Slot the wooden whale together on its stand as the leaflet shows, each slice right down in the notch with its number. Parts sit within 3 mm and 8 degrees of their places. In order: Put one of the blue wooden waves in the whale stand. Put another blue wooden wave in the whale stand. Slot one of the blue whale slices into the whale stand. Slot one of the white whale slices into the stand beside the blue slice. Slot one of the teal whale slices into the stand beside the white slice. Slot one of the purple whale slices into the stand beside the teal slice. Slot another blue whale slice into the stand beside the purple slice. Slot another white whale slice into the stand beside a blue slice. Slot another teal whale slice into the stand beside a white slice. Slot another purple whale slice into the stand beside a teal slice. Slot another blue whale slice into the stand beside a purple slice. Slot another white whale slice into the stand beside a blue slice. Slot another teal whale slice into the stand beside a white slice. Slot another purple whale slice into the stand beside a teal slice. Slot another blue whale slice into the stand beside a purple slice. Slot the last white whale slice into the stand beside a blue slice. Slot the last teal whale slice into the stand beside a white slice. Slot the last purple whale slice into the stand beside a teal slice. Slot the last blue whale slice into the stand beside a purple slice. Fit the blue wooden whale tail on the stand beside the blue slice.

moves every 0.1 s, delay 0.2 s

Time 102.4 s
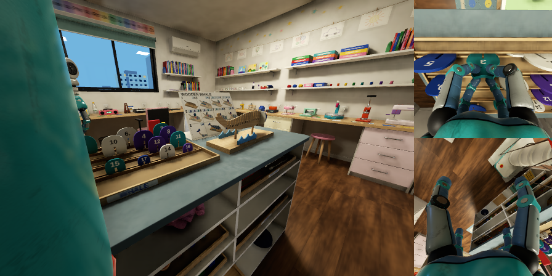C518 R587479236500600500438500578126t500427623i572500623m500572623r428500623e599430164 L373534379501600500509500600015t500515622i514500621m500486622r486500621e384451313 E552517

Lt500497501i498500501m500502501r502500501
Lt500497501i504500501m500502501
Lt500495500m500504500r504500500
Lm500505500
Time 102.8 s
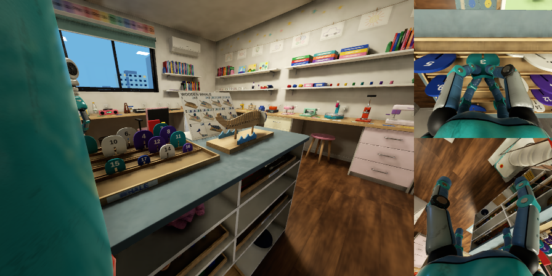C518 R587479236500600500438500578126t500427623i572500623m500572623r428500623e599430164 L373534378501600500509499600013t500513623i513500623m500487623r487500623e384451313 E552517

Lt500497498i497500499m500504498r503500498
Lt500491494i486500494m500513492r512500493
Lt500484490i478500488m500521485r521500486
Lt500483489i479500487m500523484r522500485
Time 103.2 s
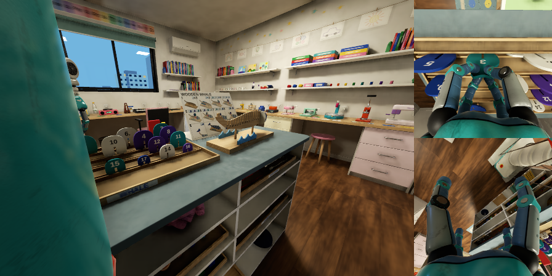C518 R587479236500600500438500578126t500427623i572500623m500572623r428500623e599430164 L373533378501600500509499600009t500512623i515500622m500489623r489500622e384451313 E552517

Li481500488m500521485
hold
hold
L500489500
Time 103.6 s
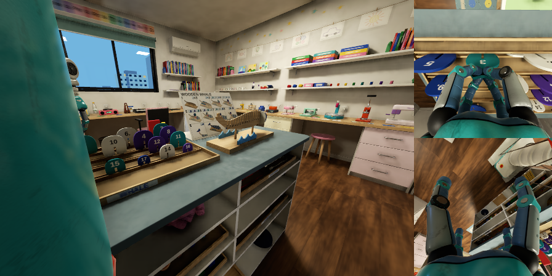C518 R587479236500600500438500578126t500427623i572500623m500572623r428500623e599430164 L373534378501600500509500600005t500510622i511500621m500491622r490500621e384451313 E552517

L502477500
L508465501e497494490
L516457502500499500500
L529454504500493500500
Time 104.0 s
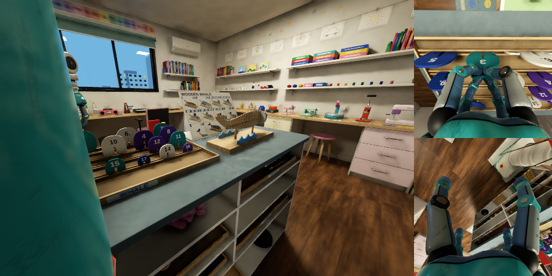C518 R587479236500600500438500578126t500427623i572500623m500572623r428500623e599430164 L375525379501600501509499600005t500510622i511500621m500491622r490500621e383449310 E552517

L540456506499486500500
L550466509499481500500
L556476510500478500500e510496513
L559483510500477500500e510500517
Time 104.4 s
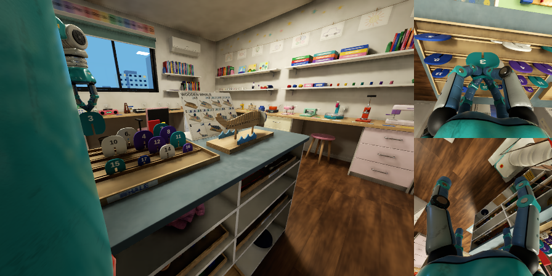C518 R587479236500600500438500578126t500427623i572500623m500572623r428500623e599430164 L391508382500600500491500600005t500510622i511500621m500491622r490500621e386444310 E552517

L561486510500476499500e512503522
L561488510500476499500m499521485
L561488510499476499500m499521485
L560488510499477500500m499521485
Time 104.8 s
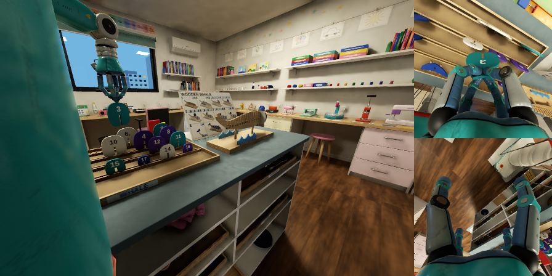C518 R587479236500600500438500578126t500427623i572500623m500572623r428500623e599430164 L417501387500600501457499591005t500510622i511500621m500491622r490500621e391445319 E552517

L560488510500477500500m499521485
L561488510500476500500m498521485r521501486
L561488511500476499500i481501488m498521485r521501486
L561488511500477499500i481501488m498521485r521501486
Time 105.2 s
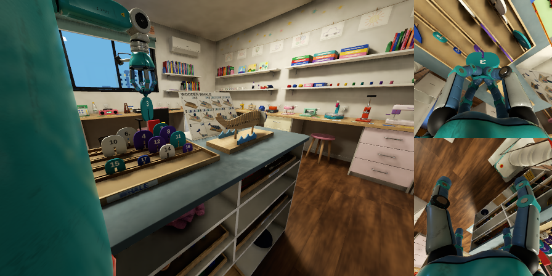C518 R587479236500600500438500578126t500427623i572500623m500572623r428500623e599430164 L444497391500600500429500571005t500510622i511500621m500491622r490500621e401451333 E552517

L561487510500477499500i481501488m498521485r521501486
L561487510500476500500i481501488m498521485r521501486e552512528
L560488510500476500500i481501488m498521485r521501486
L560488510500477500500i481501488m498521485r521501486
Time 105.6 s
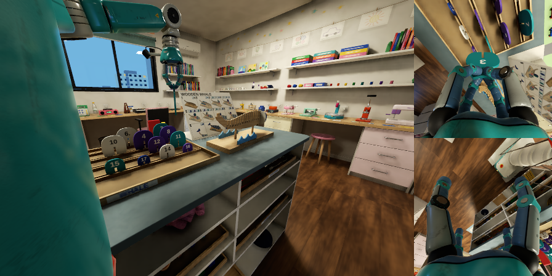C518 R587479236500600500438500578126t500427623i572500623m500572623r428500623e598430164 L470492396500600500409500542005t500510622i511500621m500491622r491500621e421459348 E552517

L557490510500479500500i481501488m498521485r521501486
L549492508501482500500i481501488m498521485r521501486
L537495505501485500500i481501488m498521485r521501486
L520497503t499485490i481501488m498521485r521501486
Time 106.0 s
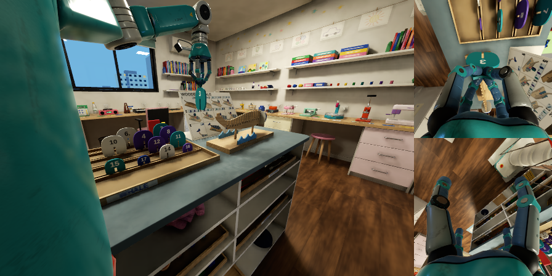C518 R587479236500600500438500578126t500427623i572500623m500572623r428500623e598430164 L495488401500600500401500512005t500510622i511500621m500491622r491500621e446459353 E552517

Lt499485490i481501488m497521485r521501486
L500498500t499485490i481501488m497521485r521501486
L499498499t499485490i481501488m497521485r521501486
Lt499485490i481501488m497521485r521501486
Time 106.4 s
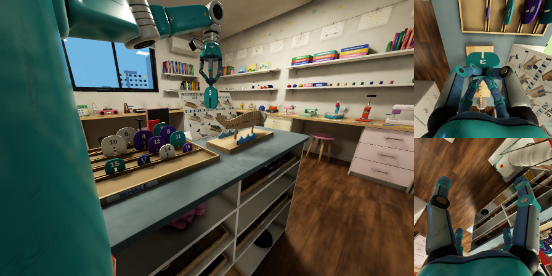C518 R587479236500600500438500578126t500427623i572500623m500572623r428500623e599430164 L500488402500600500400500505005t500510622i511500621m500491622r491500621e453459353 E552517

Lt499485491i481501488m497521485r521501486
Lt499485491i481501488m497521485r521501486 B502500501
L499499499500499500500t499485490i481501488m497521485r521501486 B509500501
L500499500t499484490i481501488m497521485r521501486 B518500501
